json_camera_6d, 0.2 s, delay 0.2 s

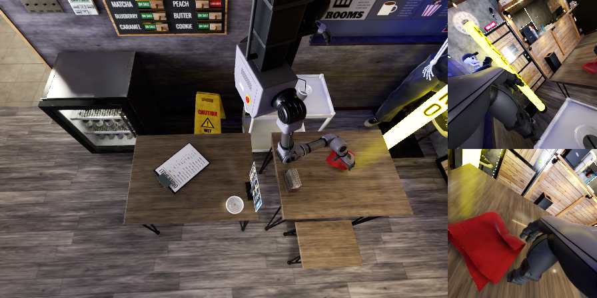R 764 82 1514, -2 45 89, 96 25 -10, 76, tips 15 1 125, 25 92 125, 5 92 125, -15 92 122, -37 92 108. L 617 -690 1512, 32 56 77, -85 -18 49, 94, tips 15 8 124, 25 -101 125, 5 -102 126, -16 -101 122, -39 -98 105. Base. Camera 2200, 2 -45 -90
{"right": {"position": [0.764, 0.082, 1.514], "rotation": [0.266, -0.859, 0.437, 0.964, 0.247, -0.101], "gripper": 0.076, "thumb": [0.015, 0.001, 0.125], "index": [0.025, 0.092, 0.125], "middle": [0.005, 0.092, 0.125], "ring": [-0.015, 0.092, 0.122], "little": [-0.037, 0.092, 0.108]}, "left": {"position": [0.617, -0.690, 1.512], "rotation": [-0.410, 0.812, -0.417, -0.854, -0.181, 0.488], "gripper": 0.094, "thumb": [0.015, 0.008, 0.124], "index": [0.025, -0.101, 0.125], "middle": [0.005, -0.102, 0.126], "ring": [-0.016, -0.101, 0.122], "little": [-0.039, -0.098, 0.105]}, "base": [0.000, 0.000, 0.000]}

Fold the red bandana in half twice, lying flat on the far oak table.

{"right": {"position": [0.765, 0.089, 1.529], "rotation": [0.266, -0.862, 0.432, 0.964, 0.244, -0.106], "gripper": 0.076, "thumb": [0.015, 0.002, 0.125], "index": [0.024, 0.091, 0.125], "middle": [0.005, 0.092, 0.125], "ring": [-0.014, 0.092, 0.122], "little": [-0.038, 0.091, 0.108]}, "left": {"position": [0.616, -0.690, 1.512], "rotation": [-0.410, 0.811, -0.417, -0.854, -0.181, 0.488], "gripper": 0.094, "thumb": [0.015, 0.007, 0.124], "index": [0.026, -0.101, 0.125], "middle": [0.005, -0.102, 0.125], "ring": [-0.015, -0.101, 0.122], "little": [-0.039, -0.099, 0.105]}, "base": [0.000, 0.000, 0.000]}
